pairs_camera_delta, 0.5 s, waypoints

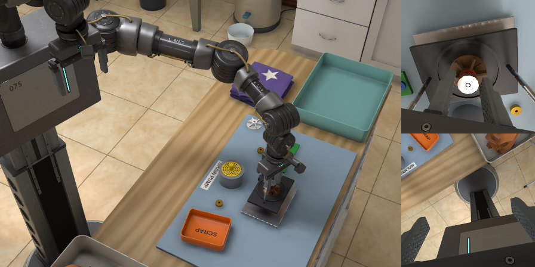R -279 -132 1254, 1 70 72, -73 50 -47, 110. L 230 158 1691, 1 70 72, -78 45 -43, 33. Base. Camera 2281, -1 -70 -72

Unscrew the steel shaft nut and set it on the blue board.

R: position x=+1 y=+0 z=+0 | L: position x=+0 y=+1 z=+1 rotation rx=+0.4 ry=+45.4 rz=+47.0 | base forward=+1 left=+0 turn_left=+0.0
